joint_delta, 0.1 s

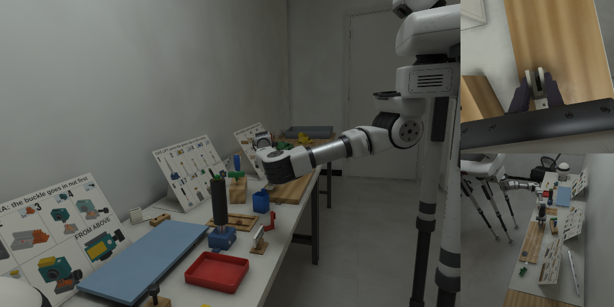R joints -31 75 89 102 94 68 21, 713 -280 89, 0 -47 -88, -100 0 0, 24. Torso joints 658. Base. Camera 332 971 517, 41 -88 -23, -91 -41 -7

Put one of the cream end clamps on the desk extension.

R495499501503500500502476 B500500500
